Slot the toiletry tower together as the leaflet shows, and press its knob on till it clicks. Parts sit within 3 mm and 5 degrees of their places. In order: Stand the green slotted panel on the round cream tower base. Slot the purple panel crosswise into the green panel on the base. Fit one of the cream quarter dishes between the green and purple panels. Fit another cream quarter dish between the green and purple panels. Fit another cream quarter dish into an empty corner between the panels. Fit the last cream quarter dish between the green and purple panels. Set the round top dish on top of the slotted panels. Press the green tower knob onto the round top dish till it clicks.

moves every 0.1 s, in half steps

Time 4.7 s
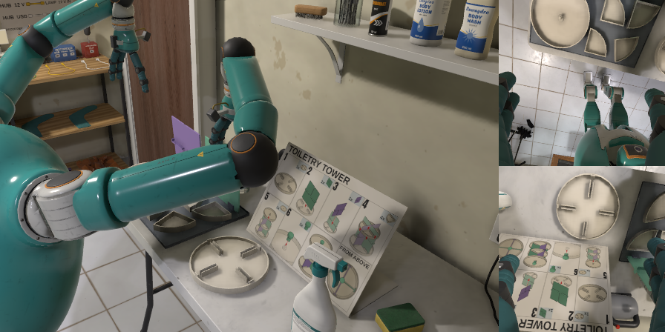C528 R495617485500600501427499568126t500425646i512574647m488574647e503584414 L416599559500600500574500432126t500575645i512426647m488426647e351575568

R502504502e502506504 L502504502e502502502
Le502506502
hold
hold
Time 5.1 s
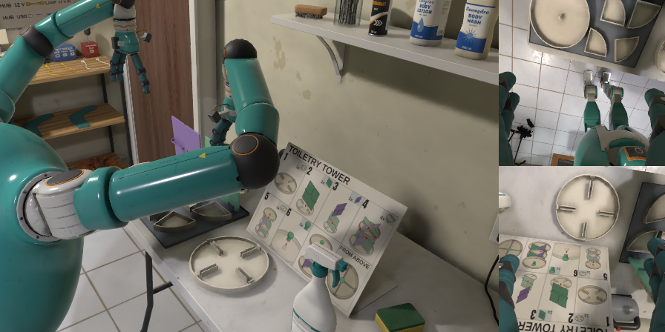C528 R495618485499600500427499568126t500425646i512574647m488574647e503585415 L417600559500600500573501432126t500575645i512426647m488426647e351575568

hold
B501503499
B502507498
B503512496
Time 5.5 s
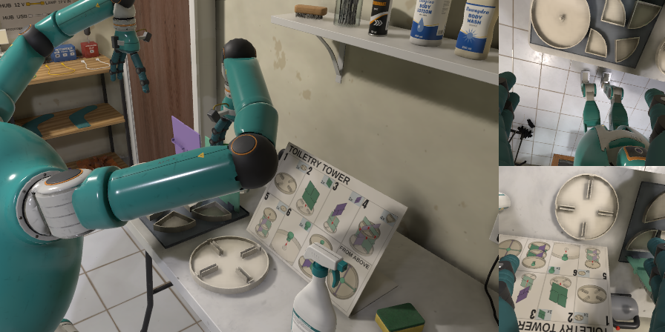C528 R494618486499600500427499569126t500425646i512574647m488574647e502585416 L416599560500600500573501432126t500575645i512426647m488426647e350575569

B504516495
B505520494
B506523494
B507526492
